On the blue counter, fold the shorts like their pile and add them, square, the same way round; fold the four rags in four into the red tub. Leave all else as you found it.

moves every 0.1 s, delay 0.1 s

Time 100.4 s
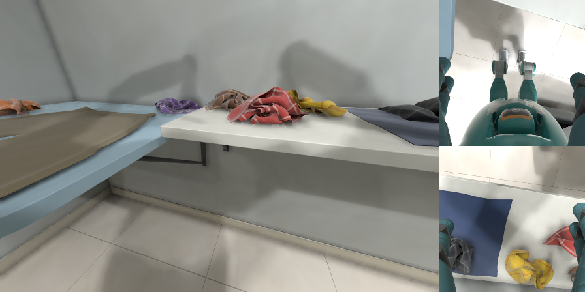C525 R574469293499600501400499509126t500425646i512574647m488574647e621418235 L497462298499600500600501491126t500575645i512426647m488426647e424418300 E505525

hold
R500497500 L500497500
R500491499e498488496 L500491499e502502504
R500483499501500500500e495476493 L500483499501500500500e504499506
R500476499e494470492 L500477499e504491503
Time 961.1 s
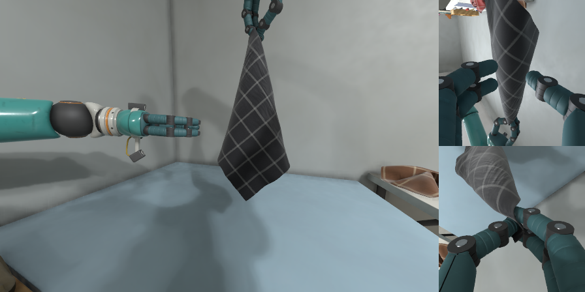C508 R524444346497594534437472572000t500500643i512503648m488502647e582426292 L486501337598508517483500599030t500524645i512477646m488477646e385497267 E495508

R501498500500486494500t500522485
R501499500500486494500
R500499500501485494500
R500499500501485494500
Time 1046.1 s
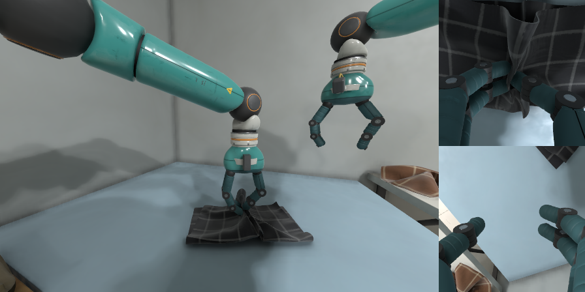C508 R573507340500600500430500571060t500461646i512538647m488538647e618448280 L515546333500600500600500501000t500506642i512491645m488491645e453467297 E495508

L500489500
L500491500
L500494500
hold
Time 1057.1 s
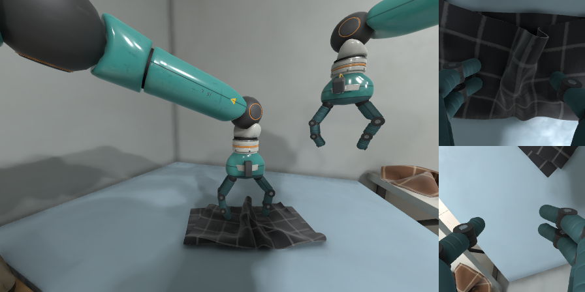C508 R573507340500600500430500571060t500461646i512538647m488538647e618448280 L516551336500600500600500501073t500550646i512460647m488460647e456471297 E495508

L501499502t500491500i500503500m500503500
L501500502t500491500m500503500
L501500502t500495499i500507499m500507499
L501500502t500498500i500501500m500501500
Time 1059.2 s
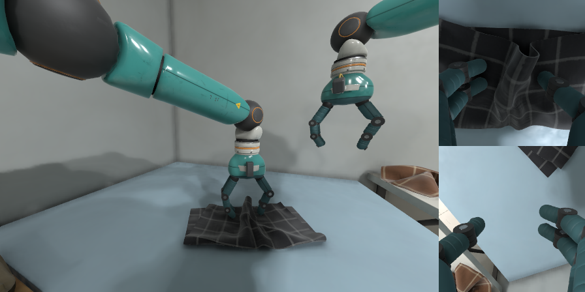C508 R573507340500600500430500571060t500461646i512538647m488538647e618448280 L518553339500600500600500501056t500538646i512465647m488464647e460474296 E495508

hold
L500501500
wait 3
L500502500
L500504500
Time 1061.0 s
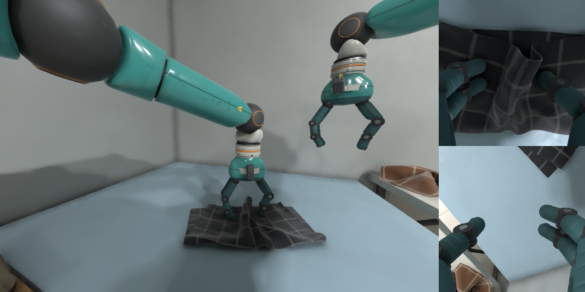C508 R573508340500600500430500571060t500461646i512538647m488538647e618448280 L518554340499600500600501501063t500541646i512461647m488461647e462475296 E495508

Lt500526500i500458494m500459495
Lt500520500i500464492m500465493
Lt500515499i500476492m500473491
Lt500509499i500501502m500500501
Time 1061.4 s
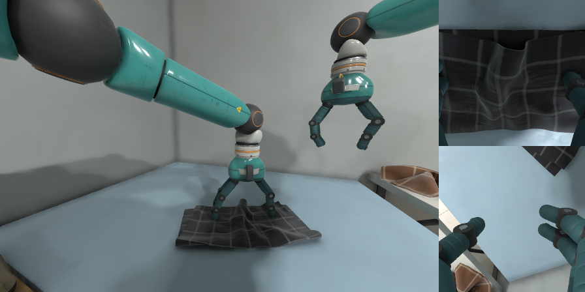C508 R573507340500600500430500571060t500461646i512538647m488538647e618448280 L518554340500600500600500501126t500570646i512416641m488416642e461475296 E495508

L500503499t500508498i500512506m500512506
L500504499t500503499i500513507m500515507
Lt500499500i500509504m500509504
L501504499i500508504m500509504
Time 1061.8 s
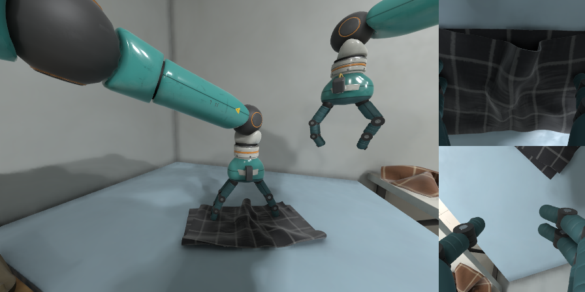C508 R573507340500600501430500571060t500461646i512538647m488538647e618448280 L517555340500600500600500501126t500579644i512420644m488420644e461475296 E495508

Lt500497501i500509503m500509503
L501505500i500509503m500510503
Lt500497502i500509503m500509503
Lt500496502i500508503m500508503
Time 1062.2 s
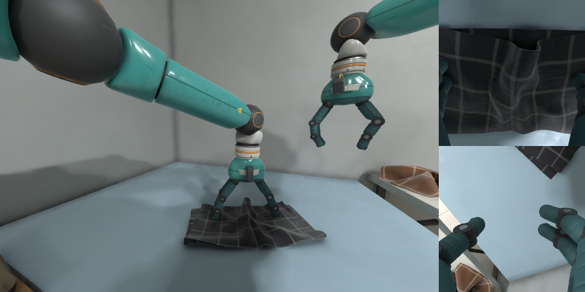C508 R573507340500600500430500571060t500461646i512538647m488538647e618448280 L518555340499600500600501501126t500577644i512424646m488424645e462475296 E495508

L501505499t500496502m500508503
Lt500496502i500507503
L500505499t500496502m500507503
hold
L500505500t500496502
L501505500
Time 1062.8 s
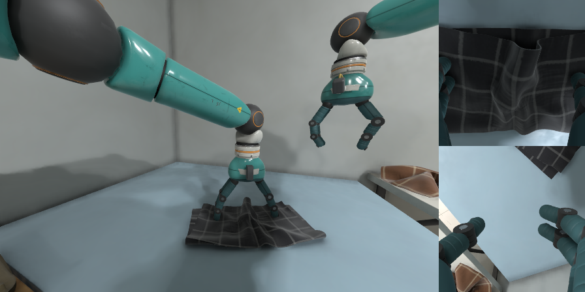C508 R573508340500600500430500571060t500461646i512538647m488538647e618448280 L517554340499600501600501501126t500576645i512427647m488427647e461475296 E495508

hold
Lt500496501
L500504499
Li500504502m500505502
L500505500
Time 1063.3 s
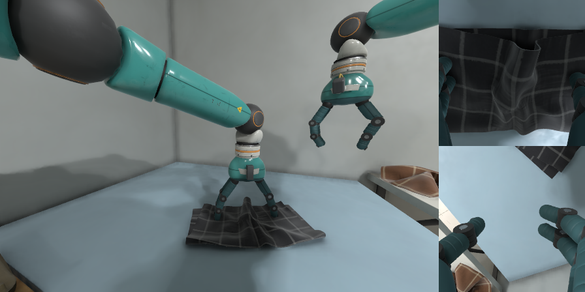C508 R573507340500600500430500571060t500461646i512538647m488538647e618448280 L518554340499600500600501501126t500574646i512428647m488427647e461475296 E495508

Li500503501m500504502
Lt500499500
Lm500503502
Lt500499500i500502501m500503501
Lt500500501
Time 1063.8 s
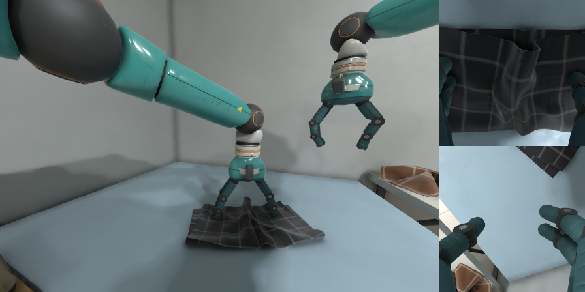C508 R573507340500600500430500571060t500461646i512538647m488538647e618448280 L518554340499600500600501501126t500573646i512428647m488427648e462475296 E495508

Lt500500501
Lt500501500i500501500m500502501
hold
hold
Lm500502500
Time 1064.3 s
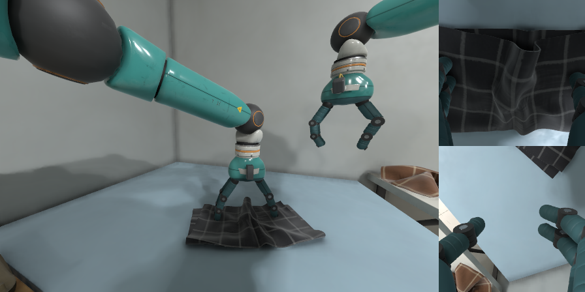C508 R573507340500600500430500571060t500461646i512538647m488538647e618448280 L518554340499600500600501501126t500575646i512427647m488427647e462475296 E495508

Li500501500m500502500
Li500500501
Li500499500m500501500
Lm500501501
hold
Lt500500499
L500500500500500500500
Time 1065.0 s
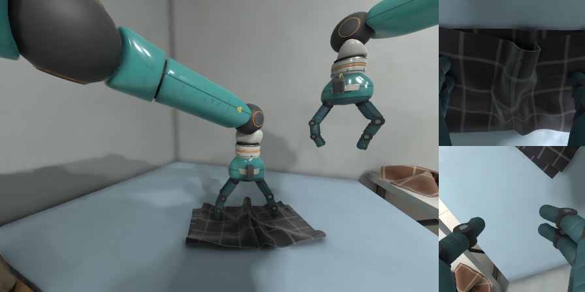C508 R573507340500600500430500571060t500461646i512538647m488538647e618448280 L518554340499600500600501501126t500575646i512426647m488426647e461475296 E495508

L499497500500500499500i500501500
L499493499
L499489499500500498500t500500501m500499500
L499489500i500499500m500499499
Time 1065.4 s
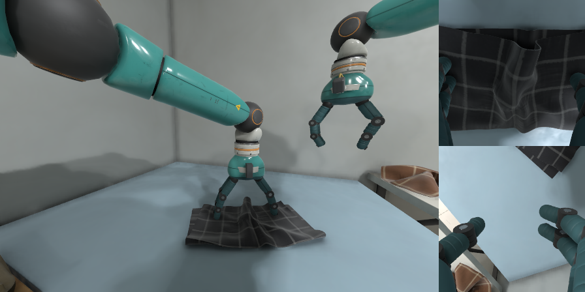C508 R573507340500600500430500571060t500461646i512538647m488538647e618448280 L517553340500600500600500501126t500575645i512427647m488428647e460474296 E495508

L499494500m500499499
hold
hold
L500500500i500501500m500501500
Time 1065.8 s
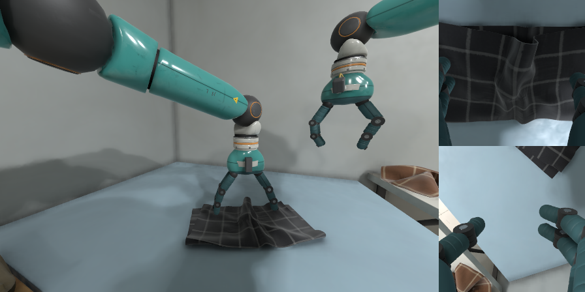C508 R573507340500600500430500571060t500461646i512538647m488538647e618448280 L517550340501600500600499501126t500575646i512426647m488427647e459472296 E495508

L499498500t500491500i500509500m500509500
L497497500t500488500i500512500m500512500
L495495499i500511499m500511499
L495493498t500492499i500510499m500511499
L494492498t500493500i500511500m500512500
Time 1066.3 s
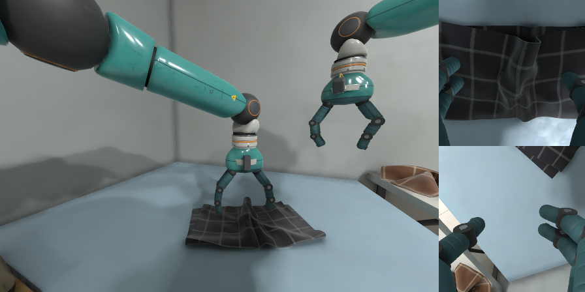C508 R573507340500600500430500571060t500461646i512538647m488538647e618448280 L516548339501600500600499501109t500564646i512438647m488438647e457471297 E495508

L494492498499500500500t500494499i500512500m500513500
L494492499t500494499i500512500m500513500
L494492499t500493500i500512500m500512500
L494492499t500492500i500512500m500512500
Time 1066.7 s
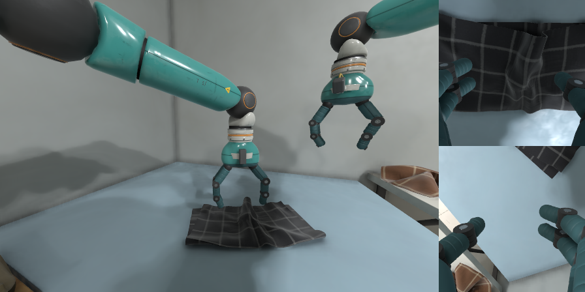C508 R573507340500600500430500571060t500461646i512538647m488538647e618448280 L513545339501600500600499501087t500556645i512451647m488453646e453468297 E495508

L494492498t500491500i500512500m500512500
L494492498t500491500i500512500m500512500
L494492498t500491500i500512500m500511500
L494492499500500501500t500491500i500505500m500505500
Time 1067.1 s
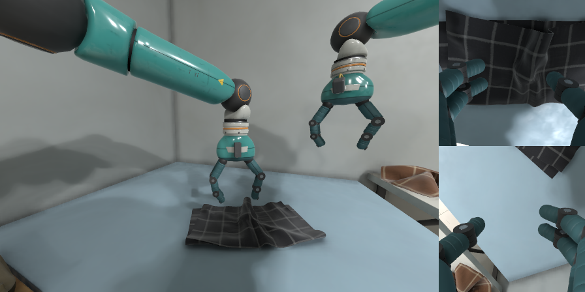C508 R573507340500600500430500571060t500461646i512538647m488538647e618448280 L511541338501600500600499501064t500546645i512465647m488467646e450465298 E495508

L494492499t500488500i500505500m500504500
L493496498t500488500i500504500
L490499498t500496500i500501500m500501500
L489501498t500494499i500508499m500507499
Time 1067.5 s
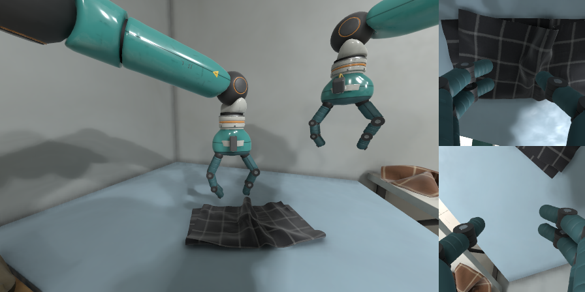C508 R573507340500600500430500571060t500461646i512538647m488538647e618448280 L508538337500600500600500501044t500534646i512472647m488473646e447463297 E495508

L490500498t500497500i500501500m500501500
L490500498t500493499i500505499m500504499
L490500498t500485496i500509497m500509497
L490500498t500499500i500498500m500498500
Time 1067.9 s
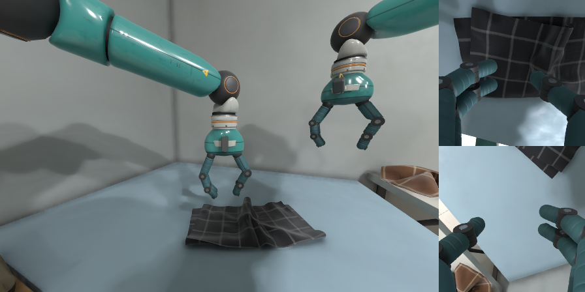C508 R573507340500600500430500571060t500461646i512538647m488538647e618448280 L503538336500600500600500501035t500528645i512476646m488476646e442462297 E495508

L490500498
L490500498
L490501499t500503501m500497501
L491502499
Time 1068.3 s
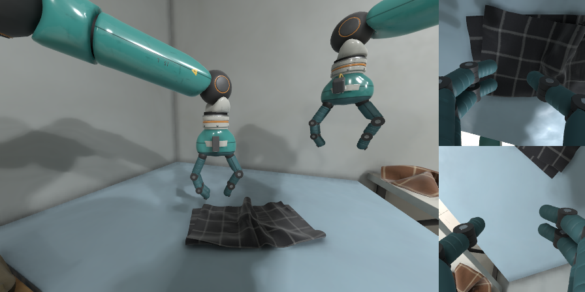C508 R573507340500600500430500571060t500461646i512538647m488538647e618448280 L499538335500600500600500501034t500526645i512475646m488475646e437461297 E495508

L491503498
L492505498
L493507498
L494506499
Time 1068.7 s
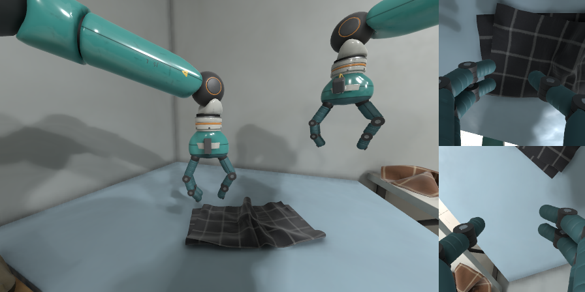C508 R573507340500600500430500571060t500461646i512538647m488538647e618448280 L495539335500600500600500501036t500527645i512474646m488474646e433461297 E495508

L496504499
hold
hold
hold
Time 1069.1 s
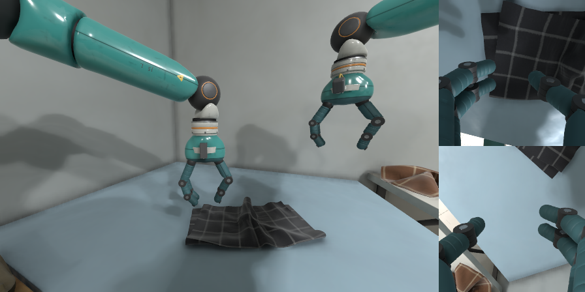C508 R573507340500600500430500571060t500461646i512538647m488538647e618448280 L493541334500600500600500501036t500527645i512474646m488474646e432462297 E495508

L499502500
L499505499
L498508498500499500500
L498510498
L498511498500499500500
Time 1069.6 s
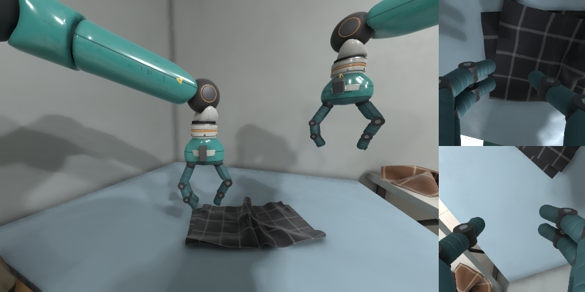C508 R573507340500600500430500571060t500461646i512538647m488538647e618448280 L493543334500600500600500502036t500527645i512474646m488474646e431463297 E495508

L498511497500499500500
L498510497500498500500
L498510498
L499511499
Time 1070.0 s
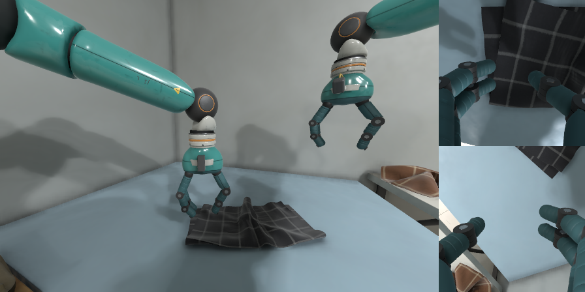C508 R573507340500600500430500571060t500461646i512538647m488538647e618448280 L492548333500600500600500504036t500527645i512474646m488474646e431465297 E495508

L500511499
L500509500
L500506500
L500503500
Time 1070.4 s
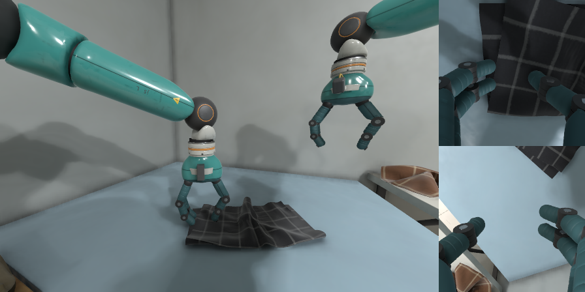C508 R573507340500600500430500571060t500461646i512538647m488538647e618448280 L491552332500600500600500504036t500527645i512474646m488474646e431468297 E495508

hold
hold
hold
L500502500
L500504500
